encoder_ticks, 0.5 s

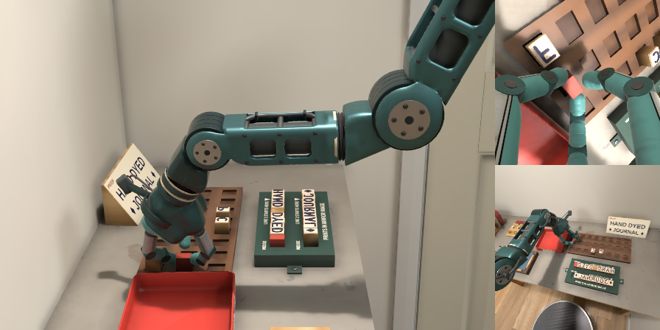R joints 25 18 70 -7 -54 142, 467 -270 41, -20 -46 -86, -97 -5 25, 21, tips 0 -21 152, 13 7 150, -18 10 152. Torso joints 781. Camera 713 736 601, -31 -87 -37, -94 35 -3
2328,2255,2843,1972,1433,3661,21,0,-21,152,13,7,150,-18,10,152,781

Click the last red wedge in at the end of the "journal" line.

2337,2208,3006,1985,1319,3636,5,0,-15,150,11,6,149,-12,7,149,781
